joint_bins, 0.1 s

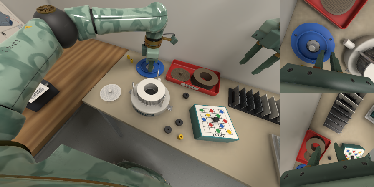R joints 130 42 -107 86 -108 111 63, 585 -257 166, 1 1 -100, -84 -54 -1, 42. L joints 109 19 -95 77 126 -105 13, 602 91 51, 0 0 -100, -98 -22 0, 20. Torso joints 186. Base. Head 17 56. Camera 206 21 406, 54 17 -83, 30 -95 0

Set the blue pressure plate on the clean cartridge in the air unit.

128 128 128 128 128 128 128 97 128 128 128 128 128 128 128 46 128 128 128 128 128 128
